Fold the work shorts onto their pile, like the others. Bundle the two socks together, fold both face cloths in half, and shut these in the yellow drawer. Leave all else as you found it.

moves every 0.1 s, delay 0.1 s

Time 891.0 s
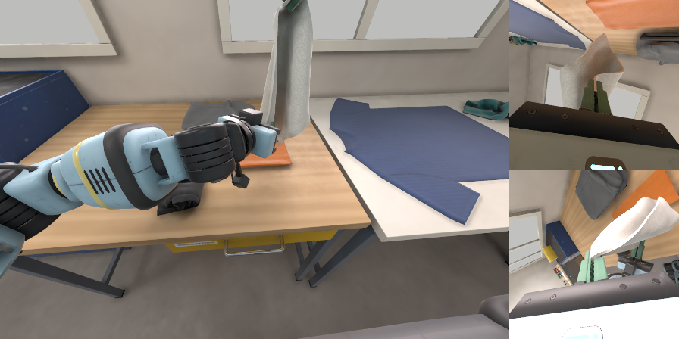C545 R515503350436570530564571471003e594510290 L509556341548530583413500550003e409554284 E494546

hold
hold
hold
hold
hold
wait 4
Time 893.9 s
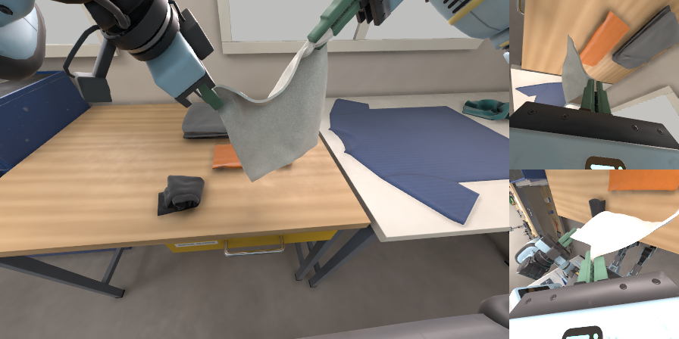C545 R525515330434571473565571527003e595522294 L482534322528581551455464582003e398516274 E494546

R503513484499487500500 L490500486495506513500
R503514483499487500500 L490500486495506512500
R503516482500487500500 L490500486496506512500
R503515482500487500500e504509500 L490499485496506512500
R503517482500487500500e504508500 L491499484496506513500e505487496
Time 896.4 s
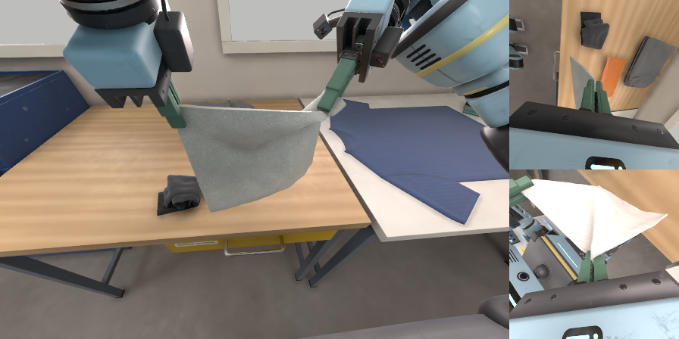C545 R528532311455571446546571554003e599534294 L472534306497594534492466594003e403505272 E494546

hold
hold
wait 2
R500504494 L500503497
R500509488 L500505494499500500500
R500514484 L501508492498500500500
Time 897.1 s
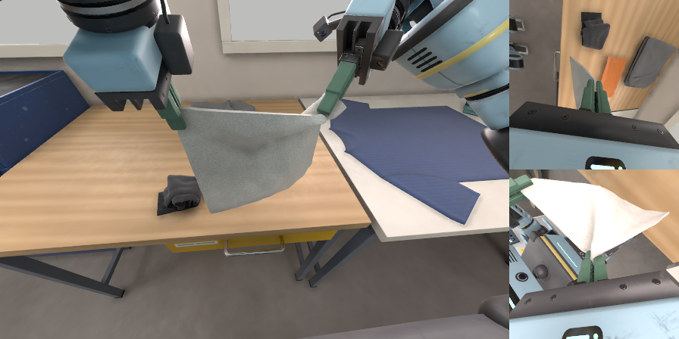C545 R528534308455571446546570554003e601536294 L472535305497594534492466594003e403505272 E494546

R500518481 L501510491498500500500
R500520480 L501513492498500500500
R500521482e515511492 L501514492497501499500
R501521485 L500514494497501499500
R500520489 L500513496497500500500
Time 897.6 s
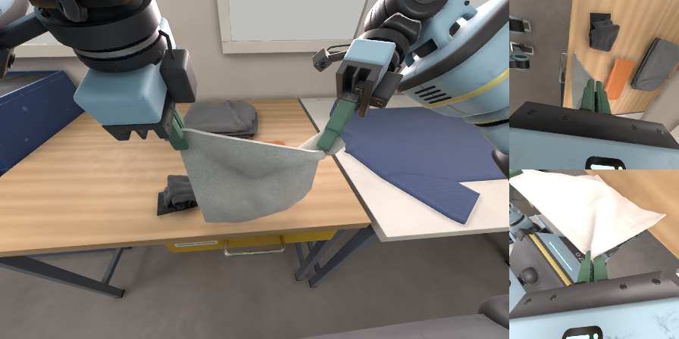C545 R528544299455571446546570554003e607541291 L473541301498595530492470595003e402508273 E494546

R500519492501499500500 L500513497
R500518495 L500514498498500500500
R500517498 L500513500498500499500
R500516501 L500512502498500500500
R500516506 L499512509
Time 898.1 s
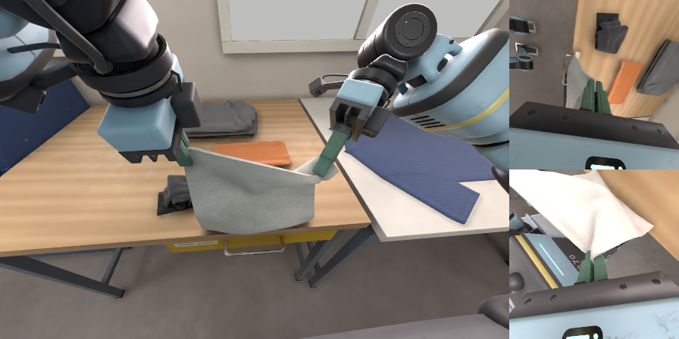C545 R528554296455571446545570555003e611548288 L473549300498596526491474596003e401512274 E494546

R499515512 L498513516
R497515518 L497513522e499508503
R497514521 L497512526e500507503
R498513520 L498511525
R498512520 L498512523501501500500
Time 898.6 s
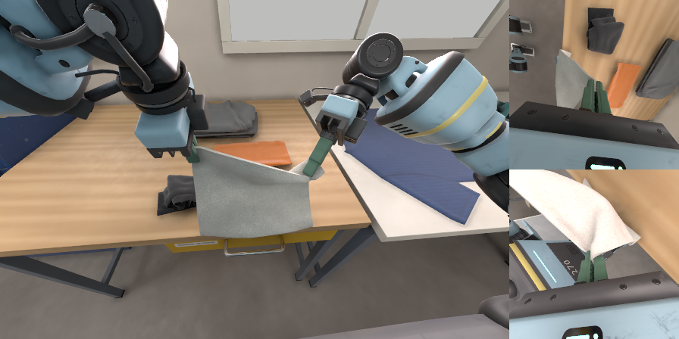C545 R527561304455571446545571555003e608550290 L472555310497597526491474596003e401516276 E494546

R498512520 L498512522
R498512521e491498505 L498511521502500500500
R499511521e489498506 L498511521502500500500
R499509522 L498511521502500500500
R499510521 L498511519502500500500
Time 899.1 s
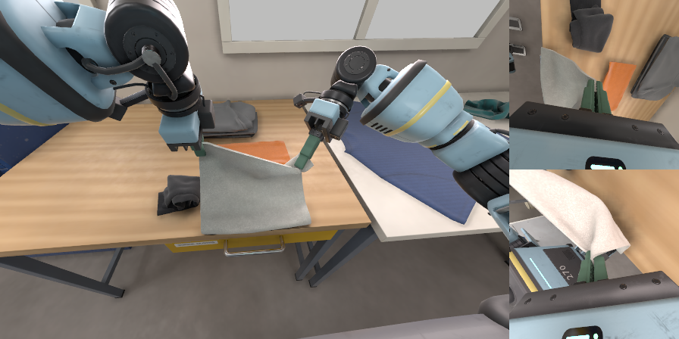C545 R526568317455571446545571555003e601552294 L471562323497596529492471595003e403521279 E494546

R499509520 L498510517502500500500
R499506516 L498507514
R499503511 L499504509501500500500
R500502506 L500502504
L500501501
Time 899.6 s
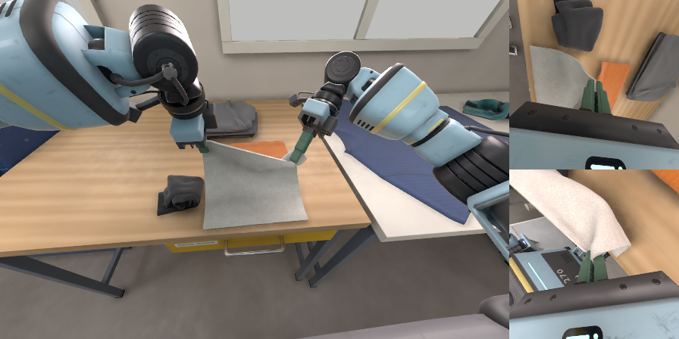C545 R525571325455571446545571554003e596552296 L470566329497595531491469595003e404524280 E494546

hold
hold
hold
hold
L500503499501501500500
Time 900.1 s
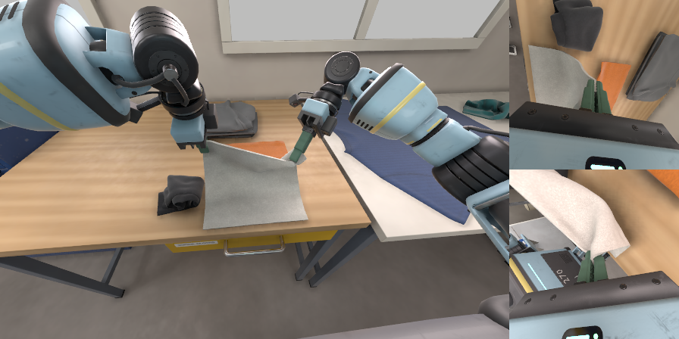C545 R525571325455571446545571555003e596552296 L470566329497595531491469595003e404524280 E494546

L499507497502501500500
R500501499 L499511495504500500500
R500502497 L499514493505500500500
R500503496 L499516491505500501500
R499503495 L498516490506501501500
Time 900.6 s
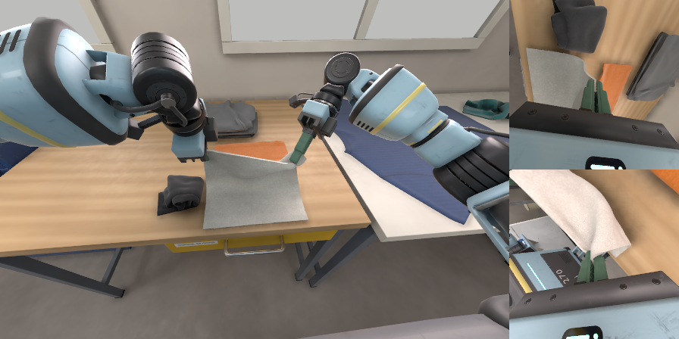C545 R525571324455571446545570555003e596552296 L470571327497593537491463593003e401526279 E494546

R499504494 L499516489506501501500
R499504493 L499515489506500500500
R500505493 L499514488507500500500
R500506492 L498514487507500501500
R499509490 L498513486507500501500e496502498
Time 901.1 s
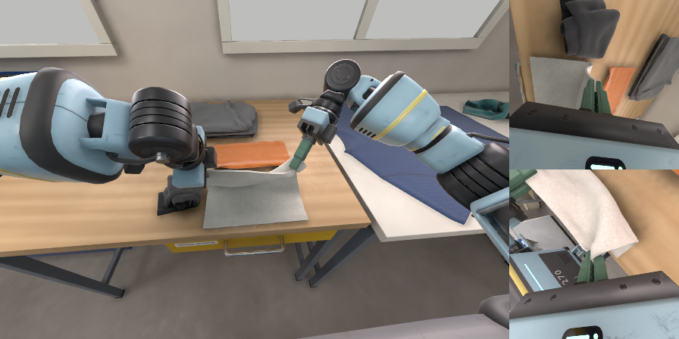C545 R525574320455571446545570555003e599555294 L469580320496587549492451587003e396531277 E494546

R499511488 L498511485508500501500
R500513486 L499510484509500501500
R499513485 L499511484508500501500
R499514485 L499512486508500501500
R500514486e509506494 L499513487507500501500
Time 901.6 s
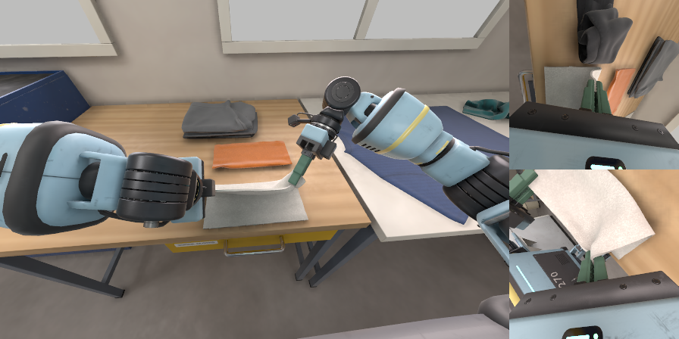C545 R524581313455571446545570555003e604559291 L469586312495579561493439579003e395533277 E494546

R500515486e509505494 L499514487507500501500
R500515486 L500514488507500501500
R500516487 L500515488507500500500
R500517488 L500515489507500500500
R500517490 L499514491506500501500
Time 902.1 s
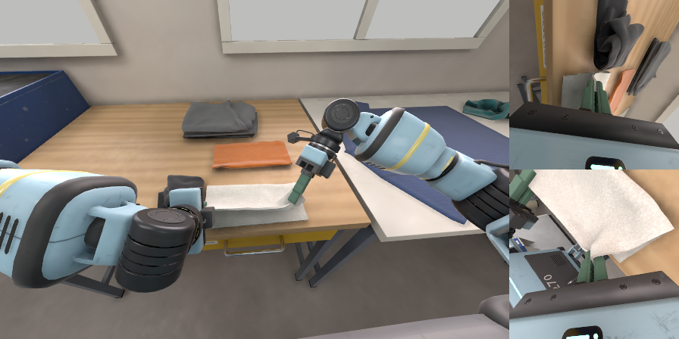C545 R524590305455571446545570555003e608563287 L468594305494570571493429570003e397540279 E494546

R501515492 L499513493504500501500
R501512494 L500510494503500501500
R500508496 L500507496
R500504498 L500504498501500500500
R500502499 L500501500
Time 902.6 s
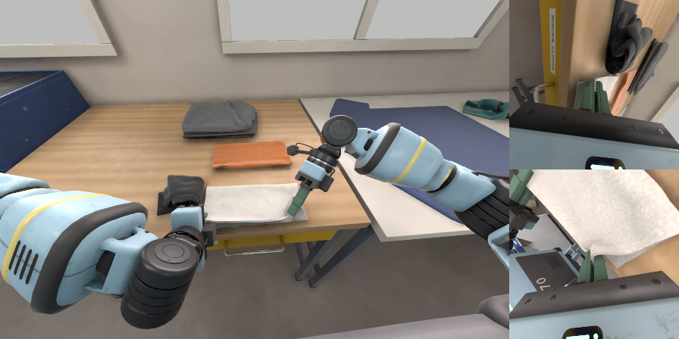C545 R524595302455571446545570555003e609566285 L468599302494567574494426567003e399544280 E494546

hold
hold
hold
R500499500500500500517 L500498501500500500517
L500497502
L500498502
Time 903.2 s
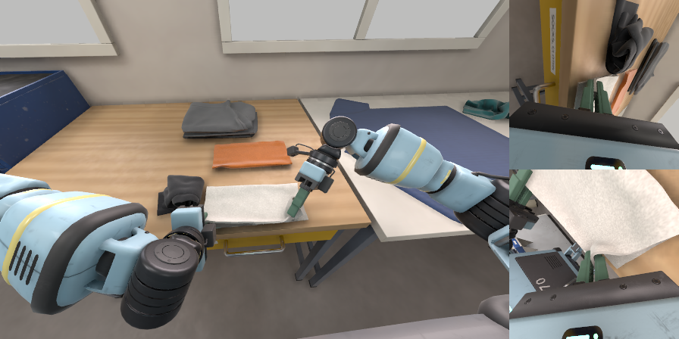C545 R524595302455571446546570554019e609566285 L468598303494567574494426567019e399544280 E494546

hold
hold
hold
R504499500 L497501499499500500500
R509498501 L495501498497500500500
R514496502 L493499497495500500500
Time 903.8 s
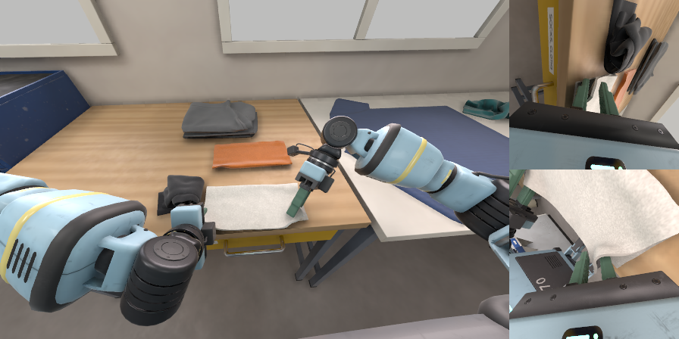C545 R525595302455571446545570555020e610566285 L468598303494567574494426567020e398544280 E494546

R518494503 L492498495493500499500
R520493503 L491498495492499499500e487491492
R518492503 L491497496492500499500
R514491502 L492495497492500500500
R510489502501500499500e506490498 L493494498491500499500
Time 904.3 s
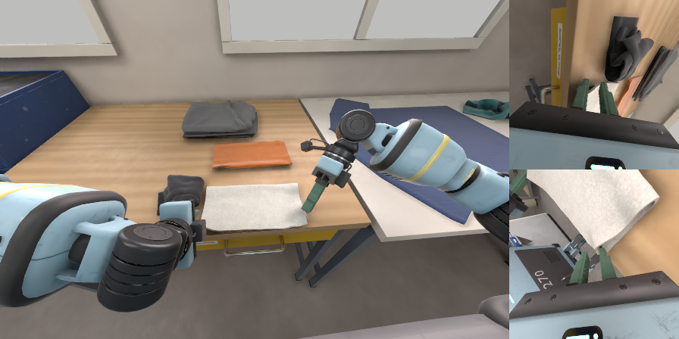C545 R535591304455571446545570555020e616563282 L463597301494577563493436577020e391539275 E494546

R507488501502500498500 L494492498491500499500
R505487501503500497500 L494490499491499499500
R504487501504500497500 L495487499490499499500
R504485502504500497500 L496484500490500499500
R503483501504500497500 L496481500490500499500
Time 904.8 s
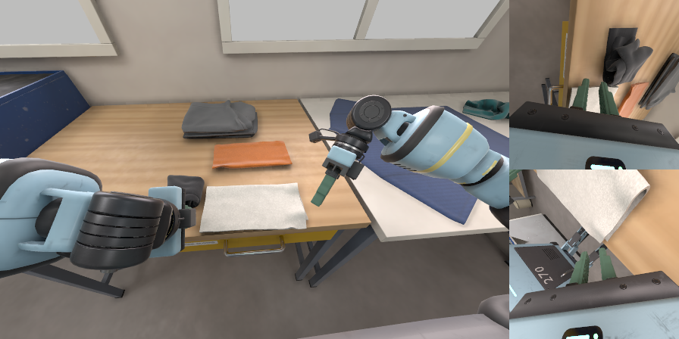C545 R538585304458576450548565558020e617558282 L460591300495587549492451587020e386534270 E494546

R503481501504500497500 L496479500490500499500
R502481501503500497500 L498477501491500499500
R501483501503500497500 L499478502492500500500e499485497
R501486501502500497500 L499483502494500500500
R501490500502500498500 L500488501496500500500
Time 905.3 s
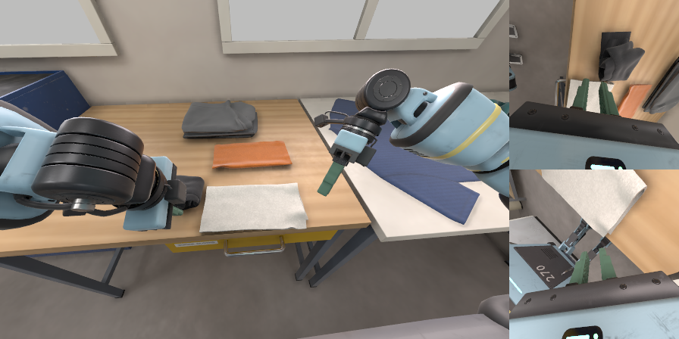C545 R539575305462581455552558562020e617553283 L458580300497594534492466594020e385527268 E494546

R500495500 L500494501497500500500
hold
L500500500
hold
B499500500
B491500499
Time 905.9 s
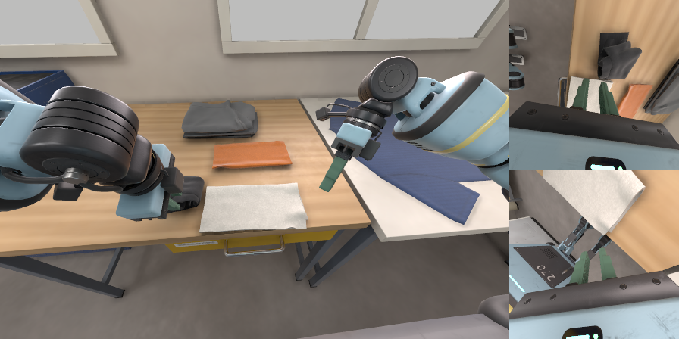C545 R539573305463582456553557563020e617552283 L458578301497595531492469595020e385526268 E494546

B477500499
B462500498
B450501497
B447501497
B450500497
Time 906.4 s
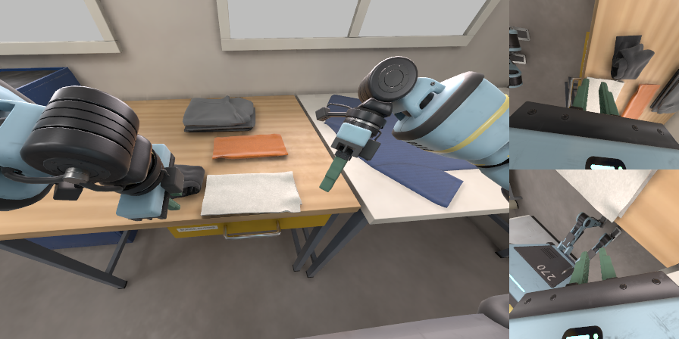C545 R539573305463582456553557563020e617552283 L458578301497595531492469595020e385526268 E494546

B459500498
B473500498
B489500499
hold
hold
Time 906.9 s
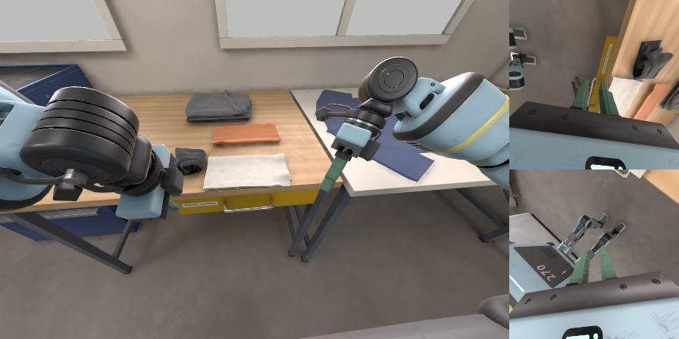C545 R539573305463582457553557563020e617552284 L458578301497595531492469595020e385526269 E494546

hold
hold
hold
hold
hold
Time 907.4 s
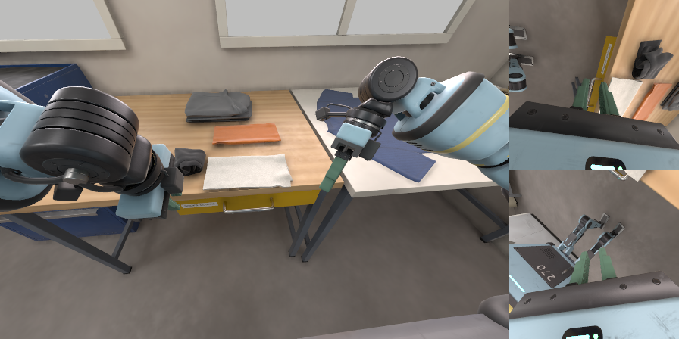C545 R539573305463582456553557563020e617552283 L458578301497595531492469595020e385526268 E494546

L507504500502500500500
L514509501504500500503
L522516502507500501500
L528521504509500501500
L531524506511500501500
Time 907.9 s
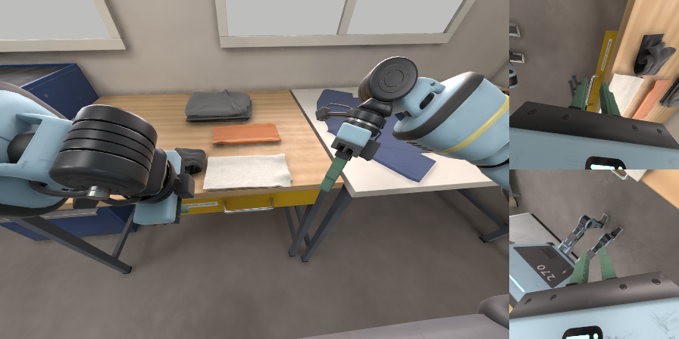C545 R539573305463582456553557563020e617552283 L466583301496592538492462592023e393529275 E494546

L532526507512499501505
L531528508512499501500e538514522
L529529510512500501500e538515518
L527529511512500501500e537519515
L525529511512500501504e534520513
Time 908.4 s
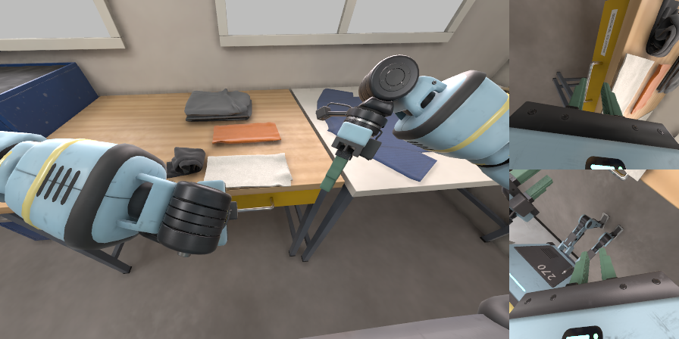C545 R539574305463582456553557563020e617552283 L482598306494582557492443582028e414538286 E494546

L523533512511500501500
L521530515511501501500
L518531515510501501500
L515529515509500501500
L511523512507500500500
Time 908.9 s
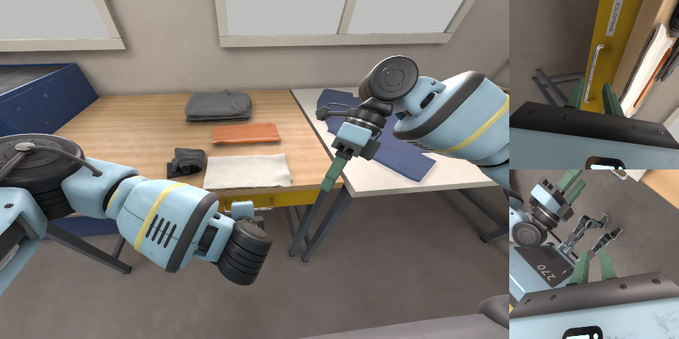C545 R539573305463582456553557563020e617552283 L494614313492569572493428569032e430550289 E494546

L507516509505500500503
L503508505
L501503501
hold
hold
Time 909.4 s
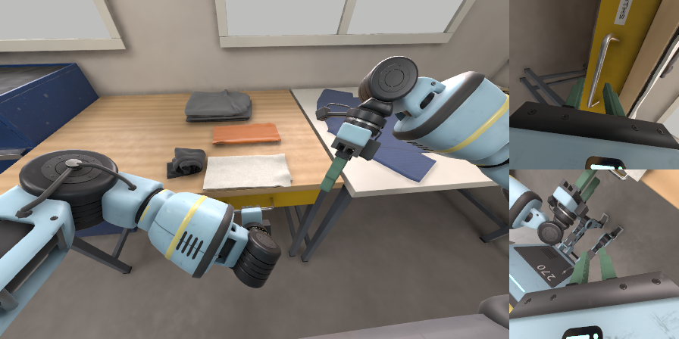C545 R539573305463582456553557563020e617552283 L497620316492565576493424564035e433553289 E494546

hold
L500501501
L500502503
L499503505
L499504505
L499504504
L500503504
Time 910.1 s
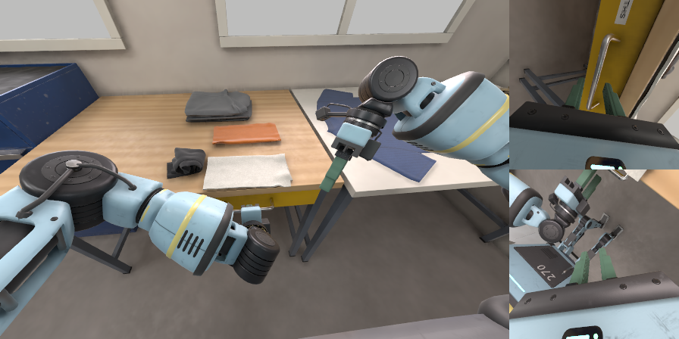C545 R539573305463582456553557563020e617552283 L496622318492565576493424564035e432554289 E494546

L500503505
L500503505501501500500
L499503504
L499503504500500500497
L500503505
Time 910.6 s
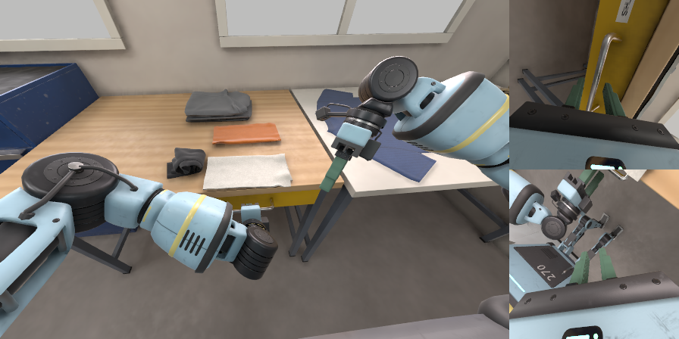C545 R539573305463582456553557563020e617552283 L496624320492564576494423564034e432554289 E494546

L500503505
L500504504
L500504504
L500503504
L499503505
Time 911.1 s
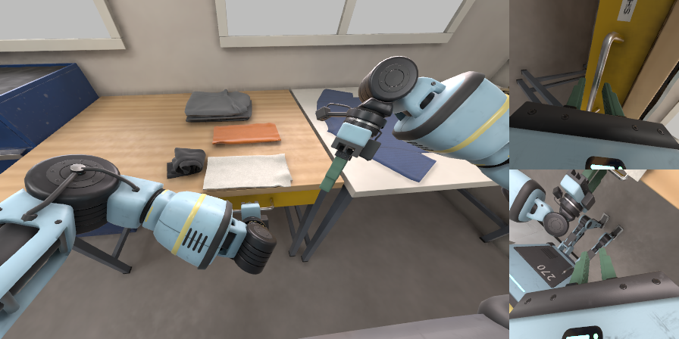C545 R539573305463582456553557563020e617552283 L496625323492564576494423564032e432555289 E494546

L499504505
L499504504
L500503504
L500502503
hold
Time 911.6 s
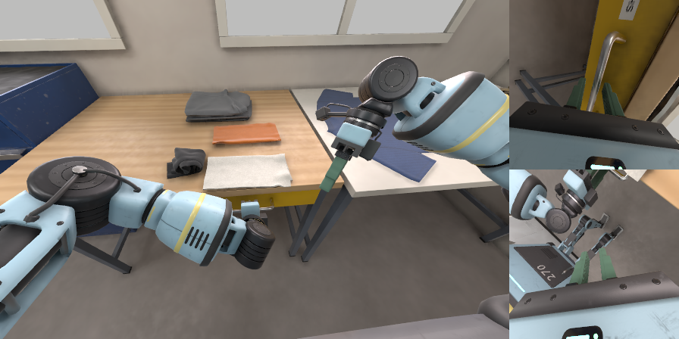C545 R539573305463582456553557563020e617552283 L496627325492564576494423564032e432556289 E494546

hold
L500500500500500500497
L500500500500500500497
L500500500500500500497
L500500500500500500497
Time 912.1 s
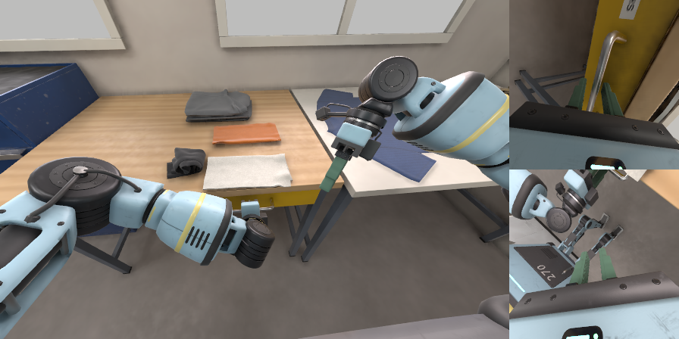C545 R539573305463582456553557563020e617552283 L496627325492564576494423564028e432556289 E494546

L500500500500500500497
L500500500500500500497
L500500500500500500497
L500500500500500500497
L500500500500500500497
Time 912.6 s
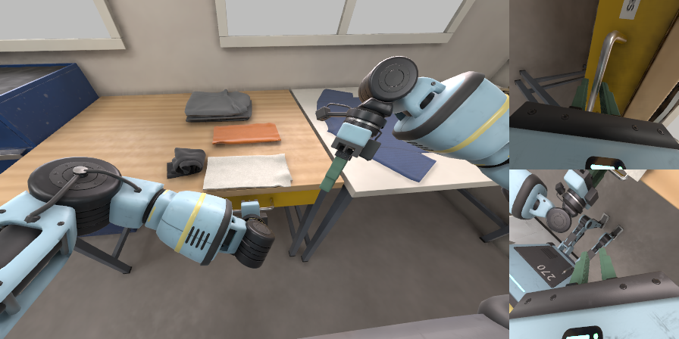C545 R539573305463582456553557563020e617552283 L496627325492564576494423564020e432556289 E494546

L500500500500500500497
L500500500500500500497
L500500500500500500497
L500500500500500500497
L500501500500500500497
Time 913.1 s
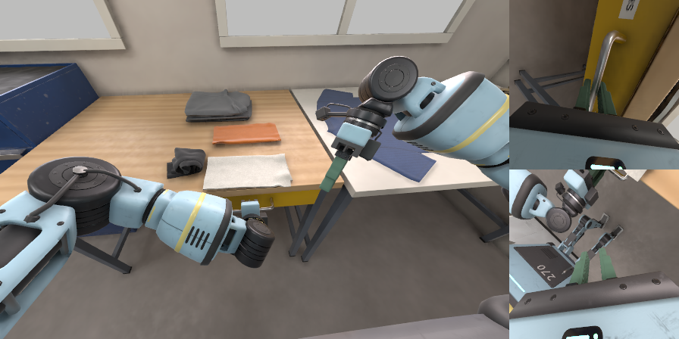C545 R539573305463582456553557563020e617552283 L496627326492564576494423564013e432556289 E494546

L500501499500500500497e501498500
L500501499500500500497e502498500
Le501499500
hold
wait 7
L500501496
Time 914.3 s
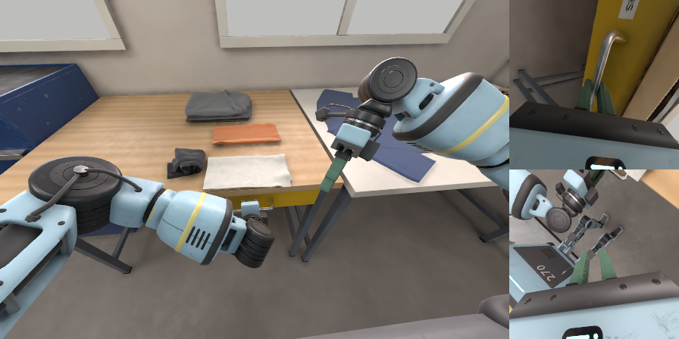C545 R539574305463582456553557563020e617552283 L496627326492564577493423563012e432556289 E494546

L501501494499501500500
L501501492
L501501490
L501501489
L501501489
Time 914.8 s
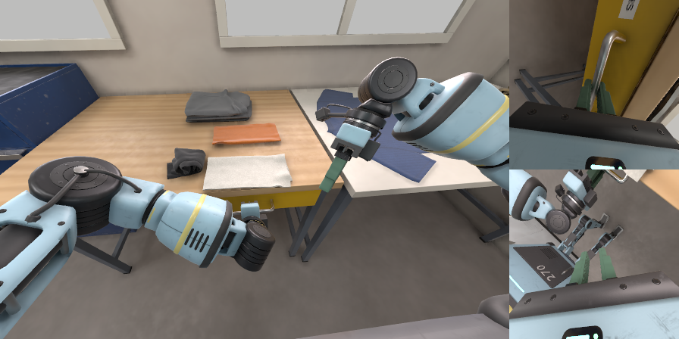C545 R539574305463582456553557563020e617552283 L496627323492564576493423564012e432556289 E494546

L501502490498501501500
L501502491
L501502491
L501502492
L501502492
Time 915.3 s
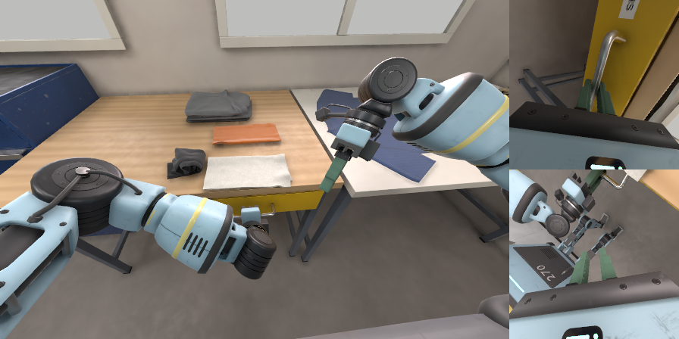C545 R539574305463582456553557563020e617552283 L496627320493565576493424564012e433557289 E494546

L501502492
L501502492498500501500
L501502492
L501502492
L501502492
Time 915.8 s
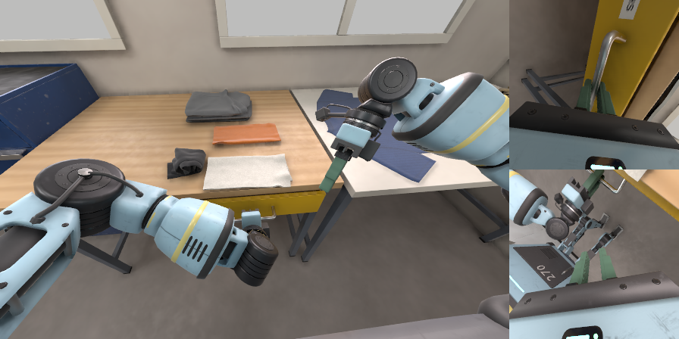C545 R539574305463582456553557563020e617552283 L497627317492565575493424565012e433557289 E494546

L501502492498501500500
L501502492
L501502492
L501502492
L501502492
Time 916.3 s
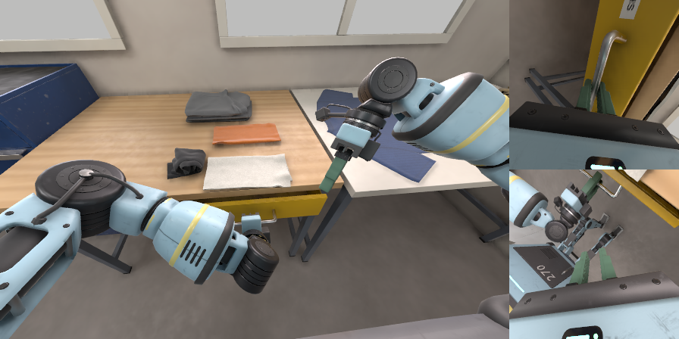C545 R539574305463582456553557563020e617552283 L497627314493566575493425566012e433558289 E494546

L501502492498501501500
L501502492
L501502492498500501500
L501502492498500501500
L501502492497501501500
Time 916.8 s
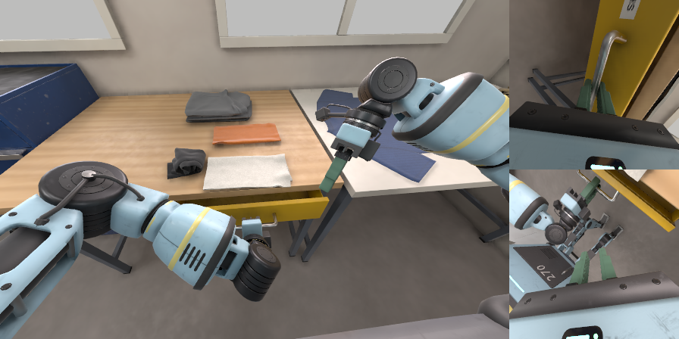C545 R539574305463582456553557563020e617552283 L497627310492567573493426567012e434558289 E494546

L501502492
L501502492498501500500
L501502492
L501502492497500501500
L501502492
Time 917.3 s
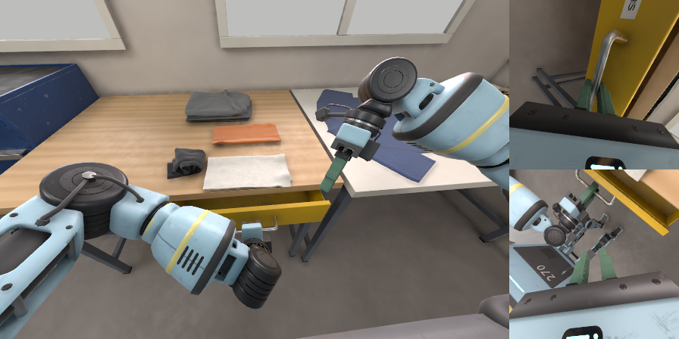C545 R539574305463582456553557563020e617552283 L498628307493570571492428569012e434559289 E494546

L501502492498501501500
L501502492498501500500
L501502492497501500500e502498501
L501502492
L501502492498501501500
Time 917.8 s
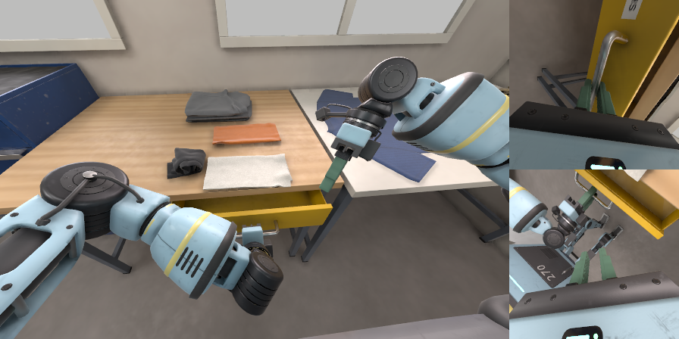C545 R539573305463582456553557563020e617552283 L498627304493571570492430571012e434558289 E494546

L501502492498501501500
L501502492497501501500
L501502492
L501502492498500501500
L501502492497500501500
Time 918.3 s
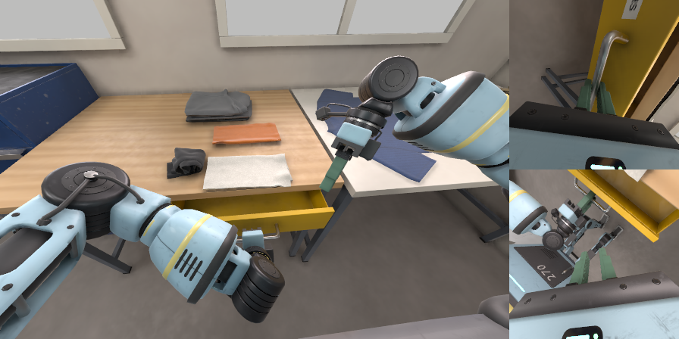C545 R539573305463582456553557563020e617552283 L498627300493573568492432573012e435559289 E494546

L501502492
L501502492498501500500
L501502492498501500500
L501502492497501501500
L501502492
